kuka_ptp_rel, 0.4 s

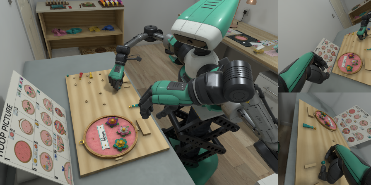R joints 92 72 -80 124 92 -54 -11, 464 -154 842, 0 0 -100, 50 87 1, 12, tips 17 27 107, 18 65 108, 7 43 74, -10 40 66, -21 39 60. L joints 87 89 -25 99 118 -88 -16, 440 382 1157, 20 -16 -97, -77 59 -26, 12, tips 15 -33 125, 21 -60 125, 4 -60 126, -12 -61 122, -28 -63 109. Torso joints 150. Base. Camera 583 724 1504, -21 -76 -61, -97 22 6

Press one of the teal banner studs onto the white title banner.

R: PTP_REL {A1 -0.31, A2 -0.11, A3 -0.15, A4 -0.08, A5 -0.34, A6 0.30, A7 0.00}
R: GRIP(10.8)
R: SET_thumb({thumb_x 0.0, thumb_y 3.4, thumb_z 0.4})
R: SET_index({index_x -1.0, index_y 1.5, index_z 0.5})
R: SET_middle({middle_x -0.1, middle_y 0.0, middle_z -0.4})
R: SET_ring({ring_x 0.1, ring_y -0.1, ring_z -0.3})
R: SET_little({little_x 0.5, little_y -0.1, little_z -0.4})
L: GRIP(12.1)
